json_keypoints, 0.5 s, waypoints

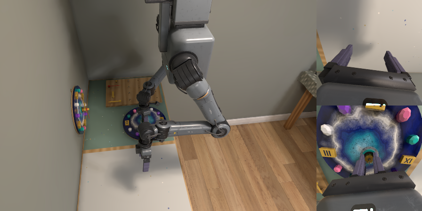R 198 -52 44, -1 0 -100, -28 96 0, 25. L 245 348 171, 9 18 -98, -7 98 18, 94. Base. Camera 296 986 1233, -13 -69 -71, -99 15 3
{"right": {"points": [198.5, -51.4, 163.9, 204.2, -73.2, 43.9, 191.5, -30.5, 43.8]}, "left": {"points": [234.3, 326.3, 288.3, 240.9, 404.2, 180.8, 249.4, 292.3, 160.7]}, "base": [0.0, 0.0, 0.000]}

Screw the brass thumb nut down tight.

{"right": {"points": [199.6, -51.6, 163.7, 191.4, -57.9, 43.8, 206.4, -44.5, 43.7]}, "left": {"points": [234.8, 326.5, 288.5, 241.4, 404.4, 181.1, 249.9, 292.5, 160.9]}}
